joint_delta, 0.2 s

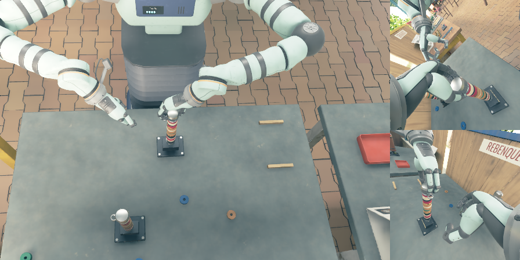R joints 64 75 -54 123 102 -53 57, 435 -122 273, -22 41 -88, 88 48 0, 28, tips 13 11 90, 13 67 92, 5 37 63. L joints 95 53 -82 109 117 -52 2, 432 7 262, 1 1 -100, -11 99 1, 30, tips 13 -19 104, 20 -62 105, 5 -62 105. Torso joints 264. Base. Camera 899 -54 1142, -42 13 -90, 9 99 10

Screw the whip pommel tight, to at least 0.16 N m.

R500500500500500500500501t500500500i500500500m500500500 L448445573389712324204485t500489498i499507499m500505499 B500500500
